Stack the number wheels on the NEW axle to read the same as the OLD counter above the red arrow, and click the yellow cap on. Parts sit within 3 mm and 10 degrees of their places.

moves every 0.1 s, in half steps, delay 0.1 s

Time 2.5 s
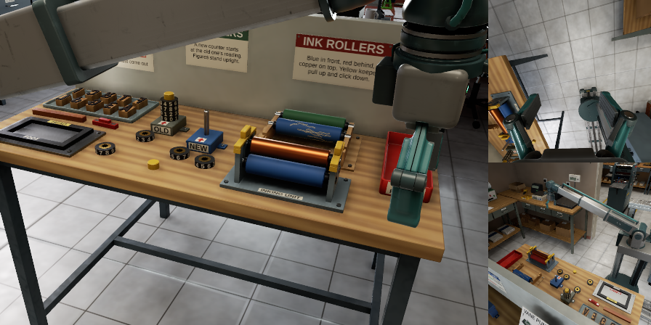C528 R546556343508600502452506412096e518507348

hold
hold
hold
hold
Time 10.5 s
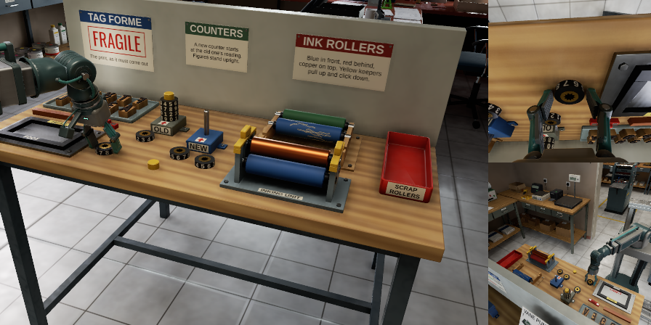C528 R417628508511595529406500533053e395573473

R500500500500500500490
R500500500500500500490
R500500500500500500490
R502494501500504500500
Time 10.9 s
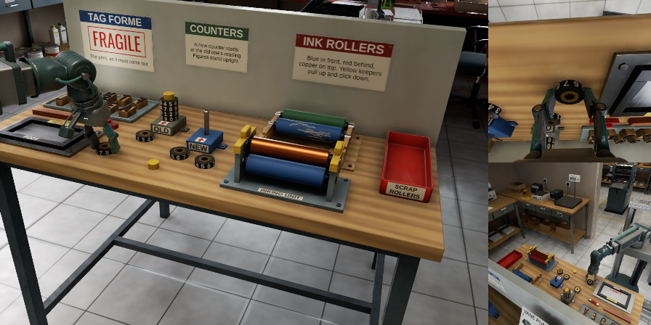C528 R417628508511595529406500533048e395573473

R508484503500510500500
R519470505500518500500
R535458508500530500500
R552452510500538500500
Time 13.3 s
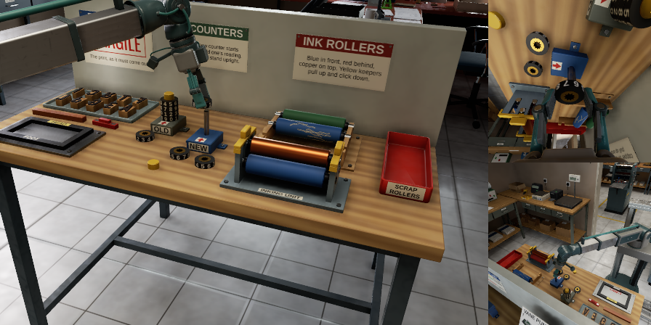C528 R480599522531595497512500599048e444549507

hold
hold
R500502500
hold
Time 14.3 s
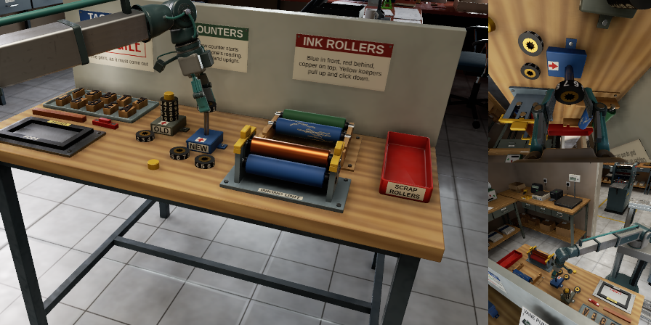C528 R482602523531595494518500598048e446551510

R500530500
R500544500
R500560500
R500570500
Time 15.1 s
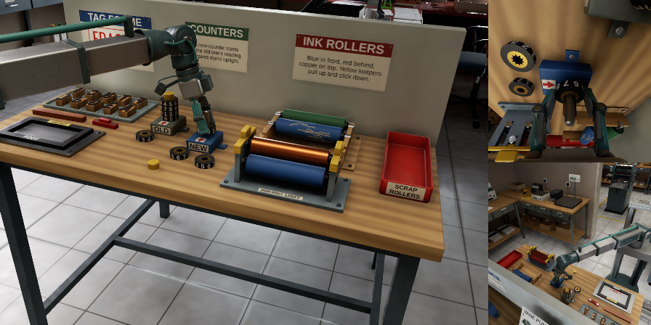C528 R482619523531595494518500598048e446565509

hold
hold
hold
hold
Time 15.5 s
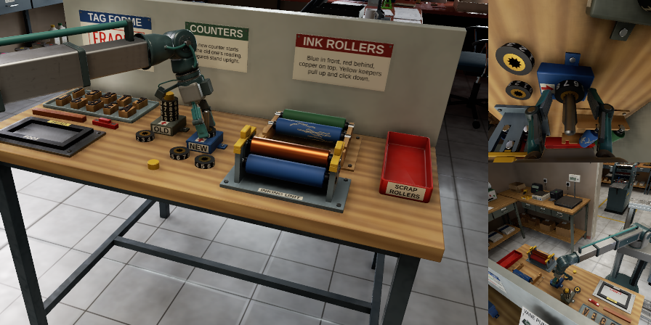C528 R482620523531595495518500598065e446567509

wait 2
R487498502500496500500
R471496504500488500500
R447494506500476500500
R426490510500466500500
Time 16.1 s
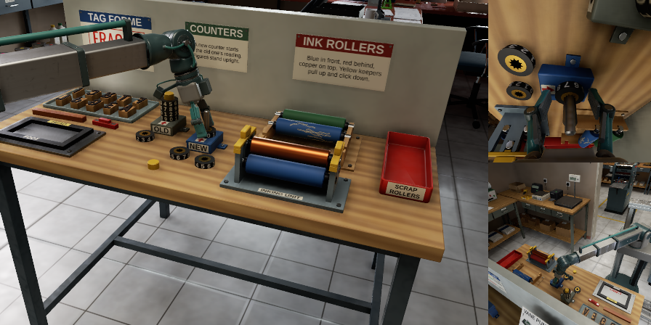C528 R480620524531595495515500599064e444567509

R413490511500460500500
R407490511501456498500
R404492512501454498500
R402494513500454500500
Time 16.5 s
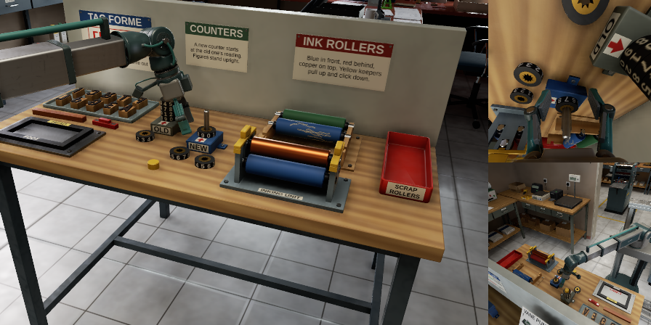C528 R467618525532595502494500600064e431565506

R402496513500456500500
R404498512500456500500
R411504511500458500500
R422510510500462500500
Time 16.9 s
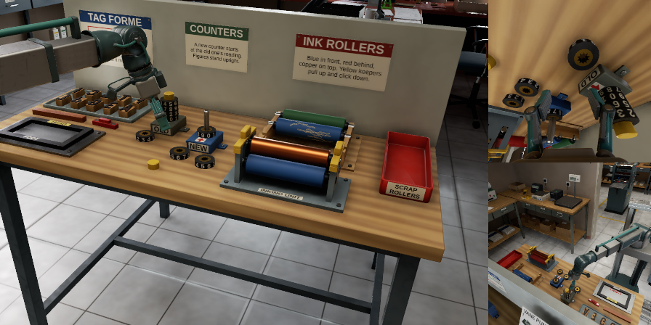C528 R450618527531595510468500595064e416565503

R442518507500472500500
R464520506500480500500
R482516502
hold
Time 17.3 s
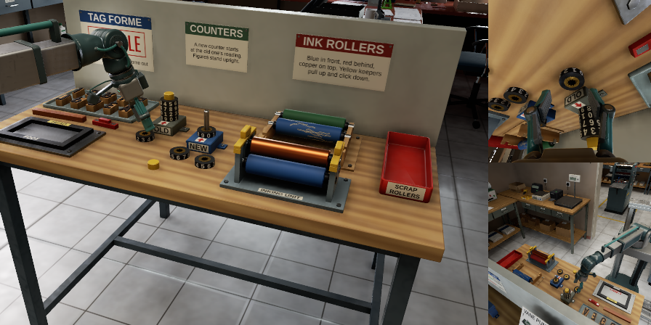C528 R439620529529595516451500587064e407567500

hold
hold
hold
R504514501
R507526505
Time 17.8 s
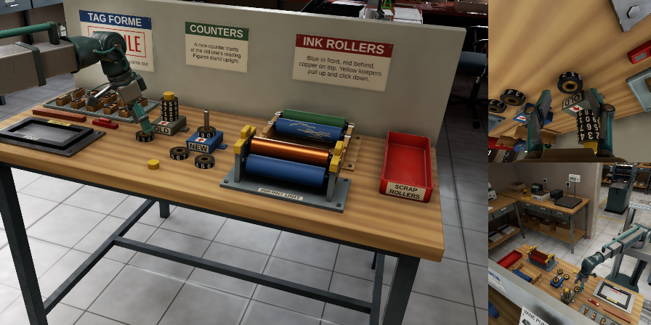C528 R438621529528595516449500586064e407568500

R507536505
R505536504
R502526501
hold
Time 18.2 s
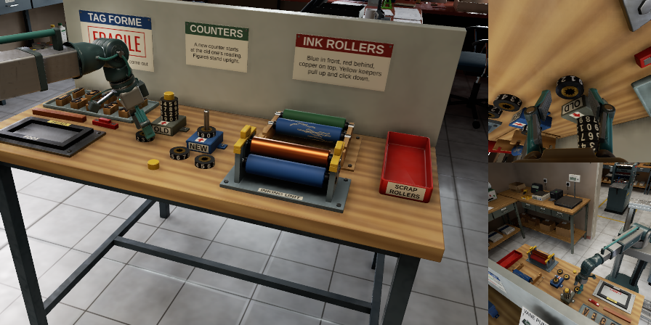C528 R439626529528595516449500586064e408572501

hold
R500500500500500500460
R500500500500500500460
R500500500500500500460
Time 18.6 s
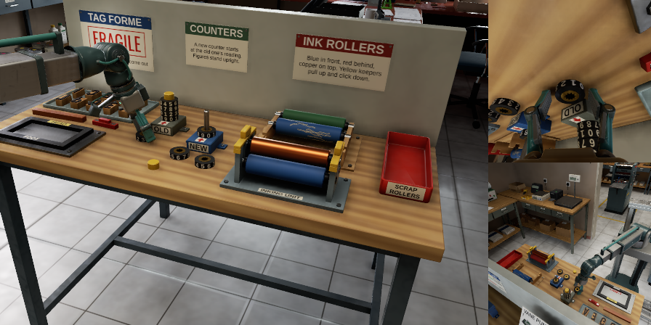C528 R439628529528595516449500586064e408573501

R500500500500500500460
R500500500500500500460
R500500500500500500490
R500498500500498500490
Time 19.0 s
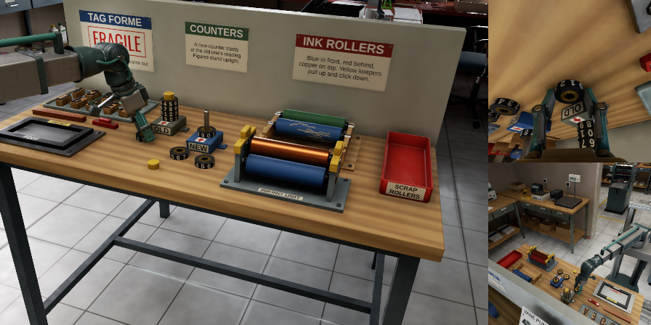C528 R439628529528595516449500586049e408573501

R502486501500492500490
R504470499500484500500
R518446498500474500500
R534428495500464500500
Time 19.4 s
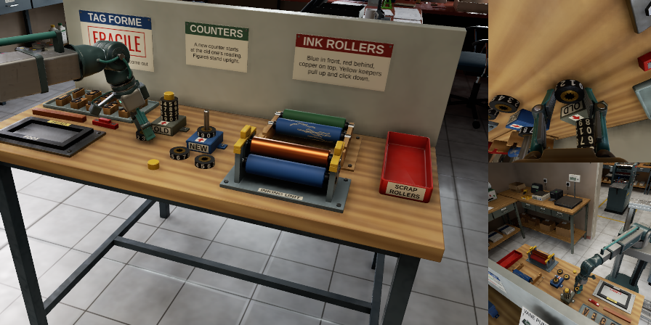C528 R439626530527595517446500584048e408572500

R551422493502456501500
R565424491500452500500
R576432489501450498500
R583440487501450498500
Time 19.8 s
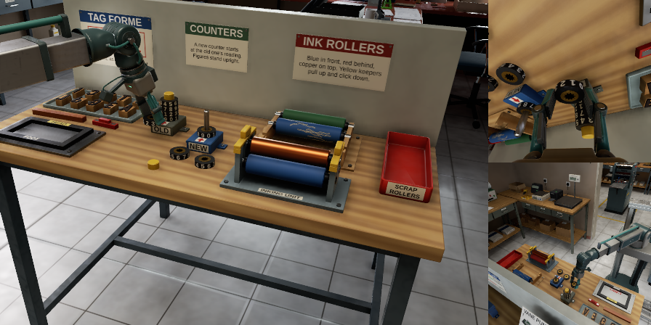C528 R448612528521595524426500567048e421559496

R588448487500452500500
R590454486500452500500
R595462485500452500500
R595468485500452500500
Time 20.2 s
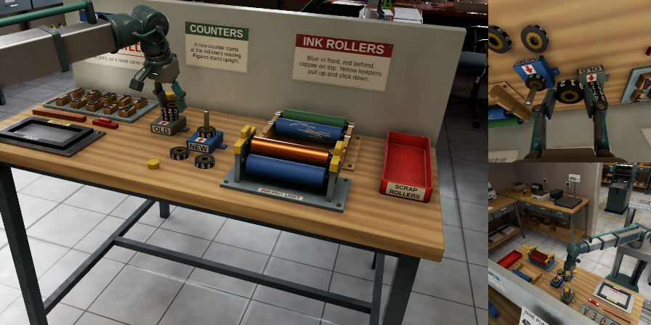C528 R461604526515595529411500546048e434553494

R593478485500454500500
R584488486500458500500
R564502489501466498500
R541512493501476498500
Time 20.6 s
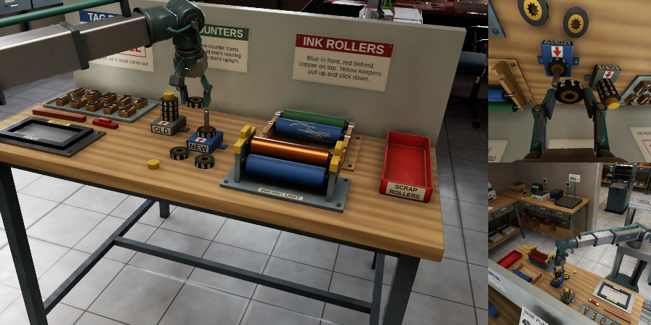C528 R476600524506595532402500521048e453549491

R520512497
hold
hold
hold
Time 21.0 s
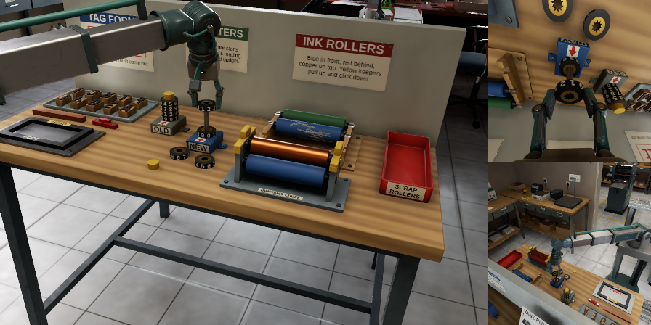C528 R482601523504594533401500510048e459551490

R499504502
R499508504
R499514504
R497516501
R498522499
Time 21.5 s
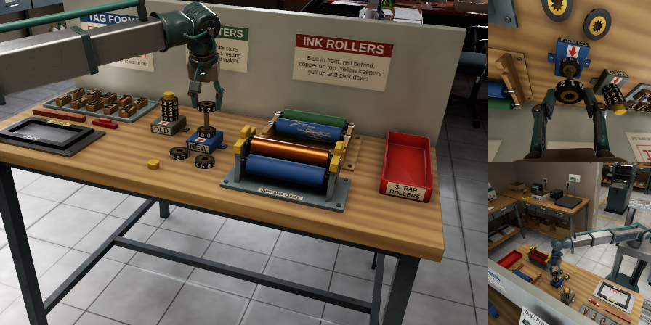C528 R482602524504594533401500510048e459552491

R498528499
R500538500
R500546500
R500552500
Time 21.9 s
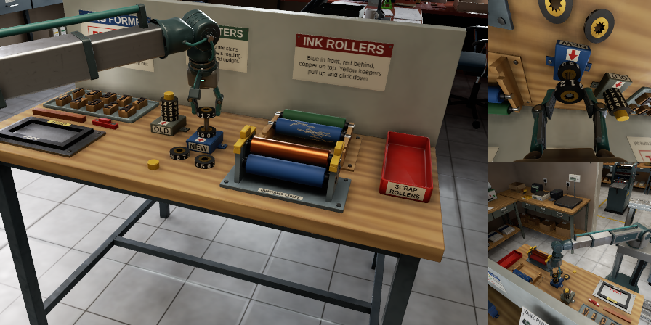C528 R481607523504594533401500510048e459556491

R500552500
R500538500
R500524500500498500515
hold
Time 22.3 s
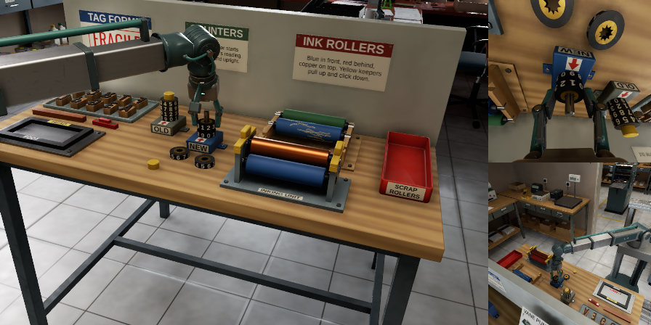C528 R482615524504594533401500510048e459563491

hold
hold
R500500500
hold
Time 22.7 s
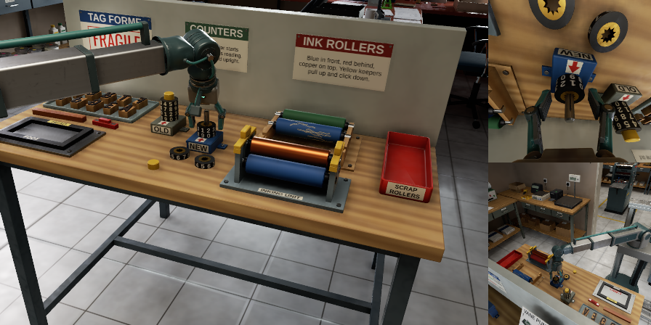C528 R481616524503594533400500509064e459564491

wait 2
R498480499500502500500
R496458494
R479434475500504500500
R460428452500504500500
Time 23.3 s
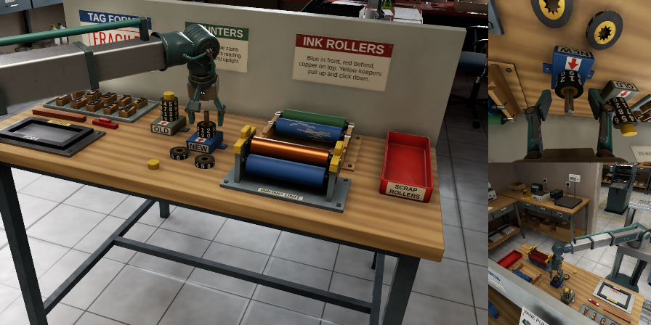C528 R481612523504594533401500510064e459562490

R441462428500506500500
R429510415500506500500
R433556421499506502500
R447578434500506500500
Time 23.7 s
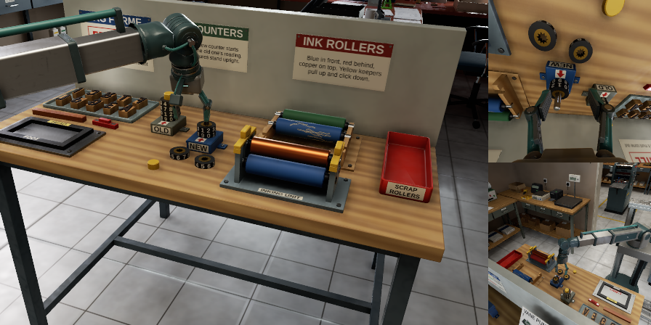C528 R471608511505594533401500514064e450555481

R466576458
R483560477500504500500
R493536491
hold
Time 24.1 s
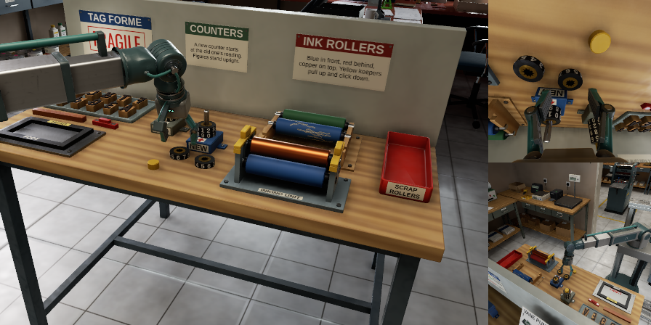C528 R466619504506594533401500516064e442566472

hold
hold
hold
R500514506
R498528510
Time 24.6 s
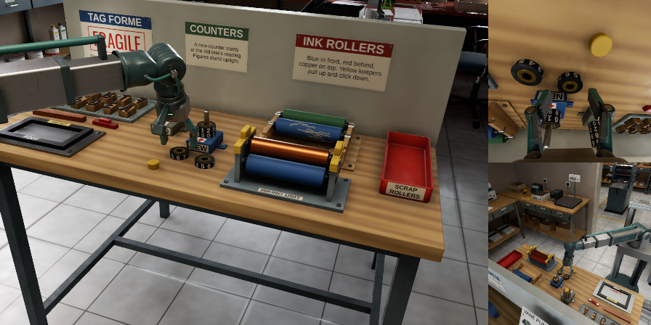C528 R466621504506594533401500517064e441568472

R498540510
R500538506
R501526503
hold
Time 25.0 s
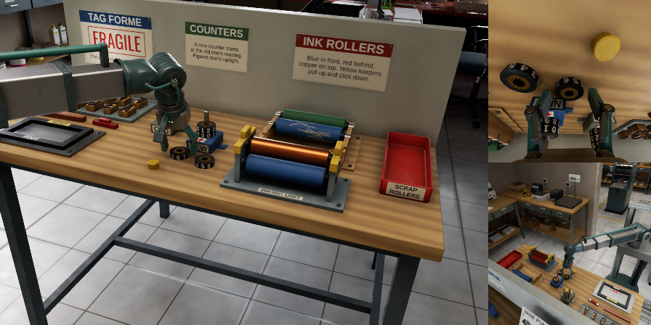C528 R465627505505594533401500517064e441572473

R500504500
R500500500500500500460
R500500500500500500460
R500500500500500500460
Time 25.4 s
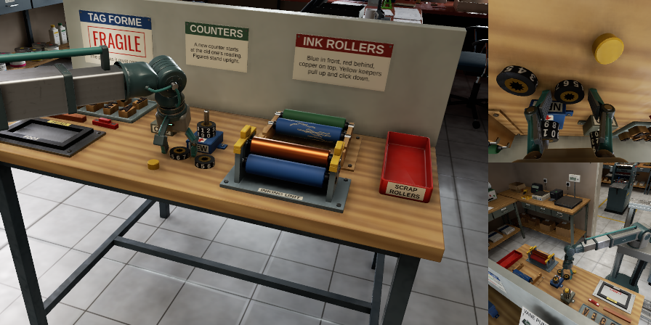C528 R466628506505594533401500516062e441574473

R500500500500500500460
R500500500500500500460
R500500500500500500490
R500498500500500500490
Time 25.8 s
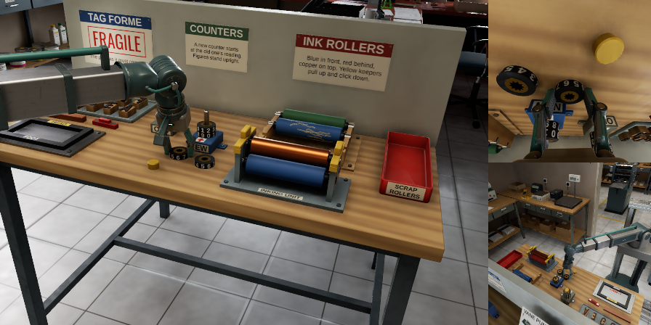C528 R466628506505594533401500516048e442574473

R500486500500506500490
R500470500500514500500
R502444501500528500500
R503424503500538500500
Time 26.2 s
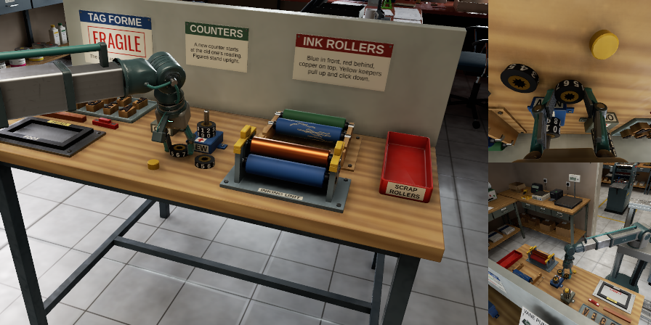C528 R466625506507594532402500521048e441572473

R507410505500546500500
R508406507500548500500
R514406514500550500500
R519408519500550500500
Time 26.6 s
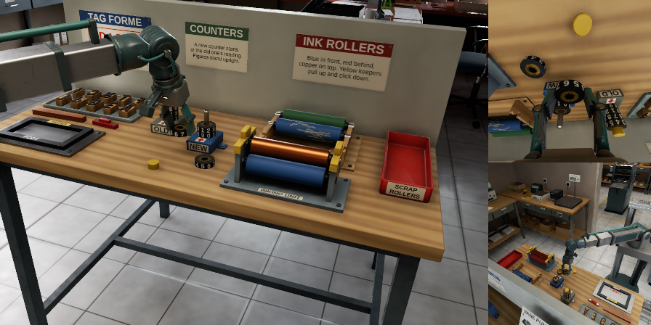C528 R467610506515594529411500546048e438560475

R528414529500550500500
R537426539500550500500
R547454553500550500500
R554484562500550500500
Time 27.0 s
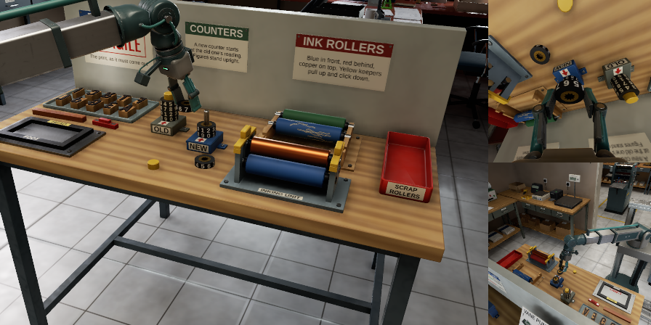C528 R471596511523595523428500569048e438548482

R555514560500546500500
R547534553501542498500
R534538536501534498500
R520534522500524500500
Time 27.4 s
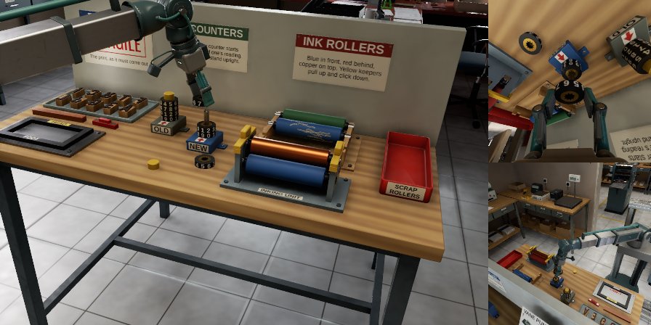C528 R480598521528595517449500586048e445547495

R509520510500514500500
hold
hold
hold
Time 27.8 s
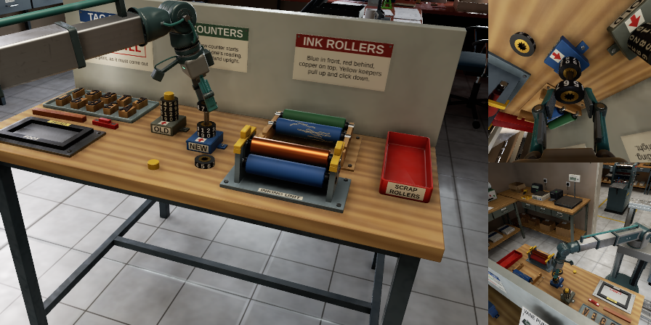C528 R482601523530594514457500590048e446551499

R497504501
R497508501
R497512501
R499514502
R500520500
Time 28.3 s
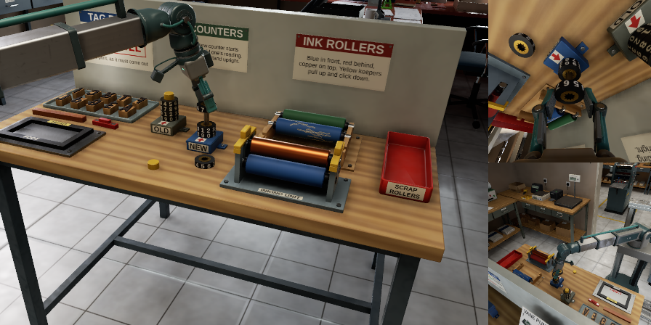C528 R482602523530594514457500590048e446552499

R500528500
R500542500
R500550500
R498542499
